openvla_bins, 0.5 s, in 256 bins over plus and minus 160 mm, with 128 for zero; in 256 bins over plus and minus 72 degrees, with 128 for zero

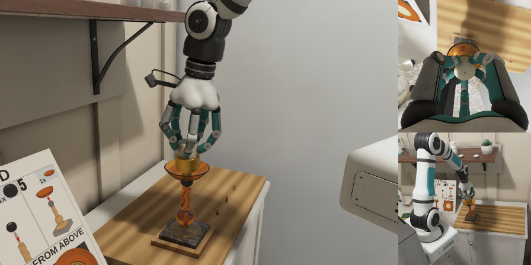R -26 24 716, -17 91 37, 91 0 42, 39, tips 0 -26 147, 25 -8 147, 16 23 146, -17 23 146, -26 -8 146. Camera 502, 4 -95 -30

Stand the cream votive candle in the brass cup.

128 134 130 128 128 128 40 128 128 128 128 128 128 128 128 128 128 128 128 128 128 128
